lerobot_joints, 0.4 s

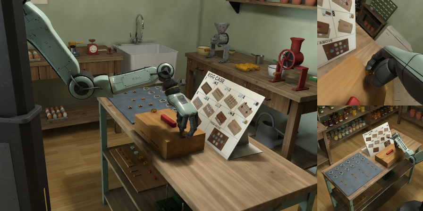R joints 74 26 78 -32 -85 59, 158 -631 105, 0 -1 -100, -72 -70 0, 16, tips 17 38 148, 31 71 149, 8 76 149, -13 52 67. Torso joints 785. Base. Camera -1001 -586 674, 93 6 -37, 8 -100 4
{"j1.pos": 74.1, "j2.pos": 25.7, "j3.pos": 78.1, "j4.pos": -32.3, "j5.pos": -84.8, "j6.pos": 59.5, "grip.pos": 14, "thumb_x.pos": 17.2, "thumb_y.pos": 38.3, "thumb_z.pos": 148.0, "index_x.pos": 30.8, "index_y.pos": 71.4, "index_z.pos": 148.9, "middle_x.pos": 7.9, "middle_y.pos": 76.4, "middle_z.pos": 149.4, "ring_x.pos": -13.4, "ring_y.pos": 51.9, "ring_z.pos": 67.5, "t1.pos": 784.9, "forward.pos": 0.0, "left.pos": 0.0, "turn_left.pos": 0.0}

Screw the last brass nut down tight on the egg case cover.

{"j1.pos": 73.5, "j2.pos": 27.6, "j3.pos": 75.3, "j4.pos": -34.2, "j5.pos": -88.4, "j6.pos": 65.7, "grip.pos": 1, "thumb_x.pos": 26.4, "thumb_y.pos": 73.1, "thumb_z.pos": 133.8, "index_x.pos": 27.9, "index_y.pos": 58.2, "index_z.pos": 143.5, "middle_x.pos": 6.9, "middle_y.pos": 57.1, "middle_z.pos": 140.3, "ring_x.pos": -13.4, "ring_y.pos": 52.0, "ring_z.pos": 67.5, "t1.pos": 785.1, "forward.pos": 0.0, "left.pos": 0.0, "turn_left.pos": 0.0}
